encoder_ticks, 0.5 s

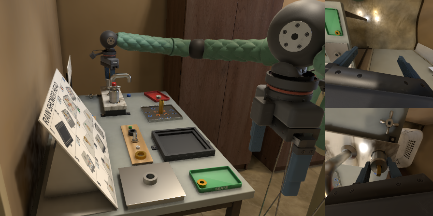R joints 78 51 -70 73 79 -97 165, 919 -517 99, 0 0 -100, 56 -83 0, 44. L joints 96 83 -79 125 -80 103 -137, 560 468 252, 0 0 -100, 0 100 0, 110. Torso joints 623. Base. Camera 784 811 493, -10 -92 -38, -99 9 5
2930,2634,1254,2874,2949,947,3925,44,3144,2988,1148,3468,1142,3225,495,110,623,0,0,2048

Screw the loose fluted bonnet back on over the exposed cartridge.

2946,2636,1228,2871,2965,956,3332,66,3144,2989,1148,3468,1142,3224,495,110,624,0,0,2048
